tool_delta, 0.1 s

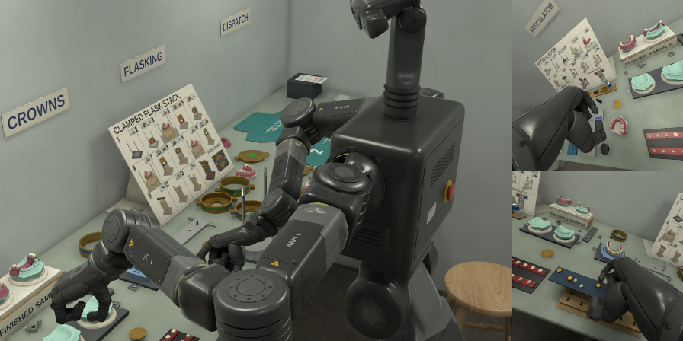R -89 883 1287, -24 93 -29, -87 -7 49, 19, tips 17 23 107, 17 69 108, 6 45 63, -10 44 56, -22 42 51. L -300 753 961, 1 100 0, 100 -1 -9, 5, tips 17 -33 106, 18 -61 108, 6 -43 74, -10 -40 66, -22 -39 60. Base. Camera 944, 0 43 90, 100 0 0

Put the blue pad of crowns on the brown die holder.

R497499505501500498485t499505498i501493497m500500500r500500500l500500500 L500500500500500500501t500499500i500500500m500500501r500501499l500501499 B500500500
